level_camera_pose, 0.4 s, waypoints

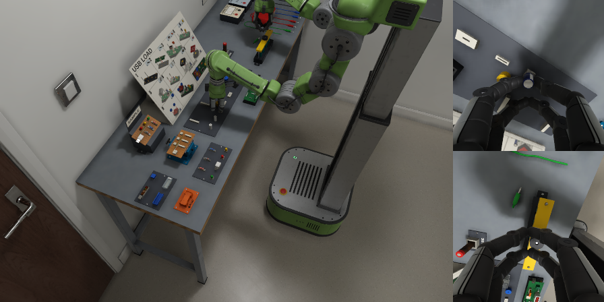R 171 1011 1466, 0 100 0, 99 0 -16, 0, tips 18 -7 146, 18 6 146, -18 5 146, -18 -8 146. L -51 1110 1031, -5 100 -1, 13 0 -99, 9, tips 18 12 146, 18 -13 146, -18 -4 146, -18 5 145. Base. Camera 1997, 0 81 58, 100 1 0
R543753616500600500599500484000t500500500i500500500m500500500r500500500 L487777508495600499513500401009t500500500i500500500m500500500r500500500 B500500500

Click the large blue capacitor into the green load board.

R543753617500600500599500483000t500502499i500496498m500497498r500503499 L490762510495600499513500401000t500474485i500538476m500537472r500464473
